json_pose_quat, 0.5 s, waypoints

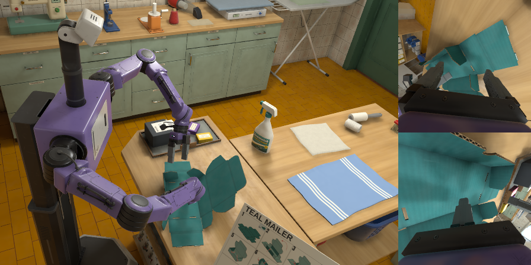R 478 22 892, -10 61 -79, -51 65 57, 0. L 416 169 951, 2 -48 -87, 53 75 -40, 94. Base. Camera 495 -1104 2111, 0 79 -62, 99 7 9
{"right": {"position": [0.478, 0.022, 0.892], "rotation": [0.040, -0.266, 0.907, 0.324], "gripper": 0.000}, "left": {"position": [0.416, 0.169, 0.951], "rotation": [0.077, 0.264, 0.931, -0.238], "gripper": 0.094}, "base": [0.000, 0.000, 0.000]}

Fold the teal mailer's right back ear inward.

{"right": {"position": [0.494, -0.075, 0.902], "rotation": [0.159, -0.302, 0.907, 0.248]}, "left": {"position": [0.453, 0.139, 0.955], "rotation": [0.011, 0.591, 0.806, -0.027]}}
